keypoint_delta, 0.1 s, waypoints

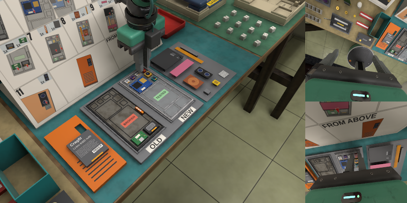R -23 429 485, 0 100 -1, 68 1 73, 12. L -195 233 47, 0 100 0, 49 0 87, 110. Camera 467, 1 77 64, 100 -1 0

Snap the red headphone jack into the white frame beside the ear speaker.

R500500500508500509492500491 L500500500499500499499500499
